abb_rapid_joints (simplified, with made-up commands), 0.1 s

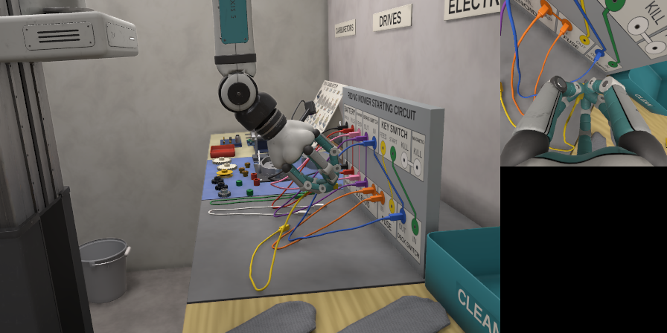R joints 22 60 120 -24 -42 108, 567 -132 164, 67 2 -74, -20 -96 -21, 5, tips 0 -10 142, 9 -3 142, 5 7 142, -5 13 144, -12 -8 144. Torso joints 946. Base. Camera 375 -941 416, 5 97 -25, 100 -6 -6
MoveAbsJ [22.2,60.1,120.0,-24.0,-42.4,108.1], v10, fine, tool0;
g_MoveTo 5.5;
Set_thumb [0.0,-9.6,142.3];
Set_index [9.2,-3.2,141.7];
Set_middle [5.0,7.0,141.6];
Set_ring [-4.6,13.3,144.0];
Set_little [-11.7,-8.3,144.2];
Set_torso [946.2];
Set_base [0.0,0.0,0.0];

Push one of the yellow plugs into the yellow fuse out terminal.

MoveAbsJ [17.1,64.0,112.9,-18.5,-40.4,109.6], v400, fine, tool0;
g_MoveTo 0.0;
Set_thumb [0.0,0.5,135.8];
Set_index [-5.8,2.3,130.7];
Set_middle [-4.5,-6.0,130.6];
Set_ring [4.4,-6.2,130.0];
Set_little [7.8,3.2,129.2];
Set_base [-0.1,0.0,0.0];
